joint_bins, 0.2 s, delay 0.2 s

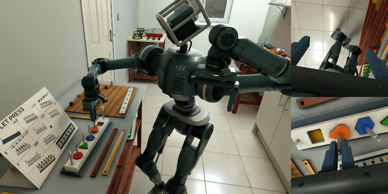R joints 74 49 -75 105 -99 95 -73, 452 -221 127, -1 1 -100, 81 59 0, 9. L joints 157 65 -120 104 -57 115 -111, 336 351 424, 0 0 -100, 50 -86 0, 110. Torso joints 392. Base. Camera 874 621 740, -61 -64 -47, -74 68 3

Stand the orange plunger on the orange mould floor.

126 128 127 128 126 126 128 0 128 128 128 128 128 128 128 255 128 128 128 128
